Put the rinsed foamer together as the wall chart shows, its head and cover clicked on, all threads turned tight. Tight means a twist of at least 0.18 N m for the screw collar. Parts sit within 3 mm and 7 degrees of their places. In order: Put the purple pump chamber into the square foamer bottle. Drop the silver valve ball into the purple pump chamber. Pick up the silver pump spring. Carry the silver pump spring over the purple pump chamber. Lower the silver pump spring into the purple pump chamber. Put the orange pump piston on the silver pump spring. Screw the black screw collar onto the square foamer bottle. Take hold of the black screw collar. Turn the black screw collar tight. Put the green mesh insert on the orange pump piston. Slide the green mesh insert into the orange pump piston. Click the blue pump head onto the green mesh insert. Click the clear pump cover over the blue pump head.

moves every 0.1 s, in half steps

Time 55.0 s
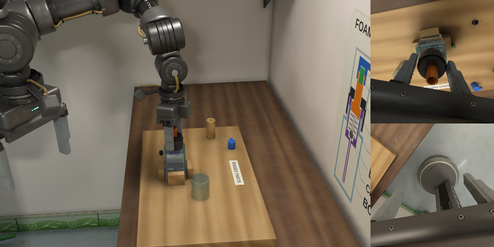C528 R435602401500600500448500415110e406504351 L487652503500600500524500597054e462560554

L500498500500390500500e499494498
L498500501500388500500
L500500500500388500500e500490494
L498500501500386500500
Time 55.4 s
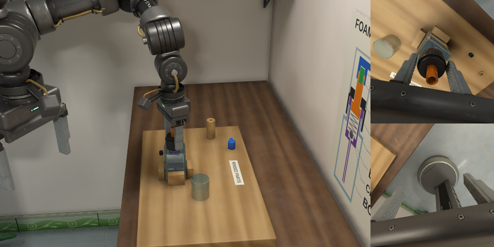C528 R435602401500600500448500415110e406504351 L487652503500600500451500587054e462559553

L500500500500388500500
L500500500500386500500e501504498
L500500500500388500500e500492494
L500498500500388500500
